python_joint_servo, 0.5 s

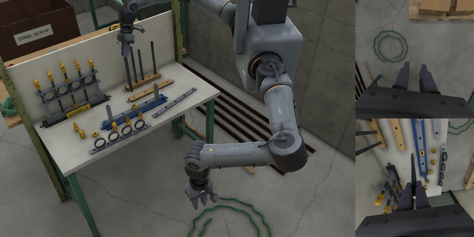R joints 110 45 -113 70 -72 18 84, 633 -377 367, 21 14 -97, -54 84 0, 12. L joints 82 87 -103 113 -71 -8 48, 331 474 175, 0 0 -100, 92 38 0, 26. Torso joints 470. Base. Camera 411 1201 1260, -2 -75 -66, -100 7 -5
right.servo_j([1.919, 0.792, -1.975, 1.213, -1.251, 0.322, 1.461])
right.gripper.move(0.012)
left.servo_j([1.430, 1.516, -1.799, 1.979, -1.234, -0.147, 0.831])
left.gripper.move(0.026)
torso.move(0.470)
base.move(0.000, 0.000, 0.000)

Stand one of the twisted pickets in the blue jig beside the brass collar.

right.servo_j([1.782, 0.525, -1.951, 1.008, -1.167, 0.318, 1.552])
right.gripper.move(0.000)
